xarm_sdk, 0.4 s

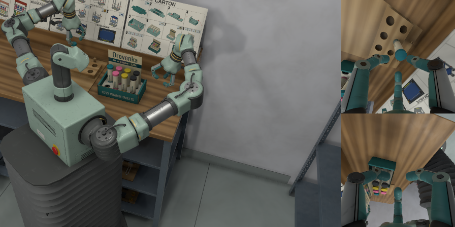R 535 -6 190, -17 30 -94, -96 -26 9, 37, tips 0 -27 132, 23 13 133, -23 13 133. L 430 540 181, 14 8 -99, 0 100 8, 44, tips 0 30 146, 26 -15 146, -26 -15 146. Base. Camera -488 -899 1232, 58 46 -68, 69 -72 11
right.set_servo_cartesian([534.7, -6.1, 190.4, 174.6, 19.2, -76.4])
right.set_gripper_position(224)
right.move_thumb(0.0, -27.0, 132.5)
right.move_index(23.0, 13.2, 132.8)
right.move_middle(-23.3, 13.0, 132.6)
left.set_servo_cartesian([430.5, 540.2, 180.8, 175.6, 7.8, 179.1])
left.set_gripper_position(265)
left.move_thumb(0.0, 29.9, 146.1)
left.move_index(26.0, -15.4, 146.3)
left.move_middle(-26.4, -14.7, 146.3)
base.move(0.0, 0.0, 0.0)

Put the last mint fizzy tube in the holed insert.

right.set_servo_cartesian([534.6, -6.1, 190.4, 174.6, 19.3, -76.4])
right.set_gripper_position(226)
right.move_thumb(0.0, -26.7, 133.1)
right.move_index(22.8, 13.0, 132.7)
right.move_middle(-24.1, 13.2, 133.3)
left.set_servo_cartesian([431.1, 554.2, 177.3, 175.2, 7.9, 179.2])
left.set_gripper_position(263)
left.move_thumb(0.0, 30.0, 146.1)
left.move_index(26.1, -15.6, 146.2)
left.move_middle(-26.5, -14.7, 146.2)
